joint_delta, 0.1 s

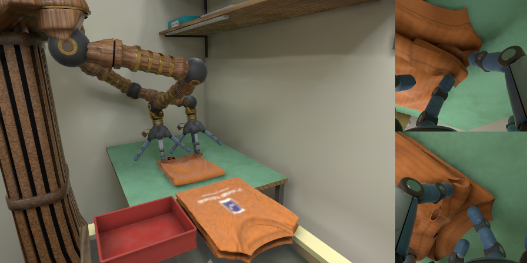R joints 6 80 -120 106 74 -78 31, 455 40 865, 0 -24 -97, 27 93 -23, 38, tips 0 -29 179, 144 0 159, 0 29 179, -146 0 157. L joints 37 59 -97 93 66 -74 -49, 662 43 866, 1 -24 -97, 27 93 -23, 38, tips 0 29 179, 146 0 157, 0 -29 179, -146 0 157. Torso joints 450. Base. Camera 88 -1196 1377, 41 87 -28, 90 -43 -3

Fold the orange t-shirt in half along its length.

R504502507506500503500499t500500500i502500498m500501500r500500500 L499507500506500489508501t500500500i500500500m500500500r500500500 B500500500
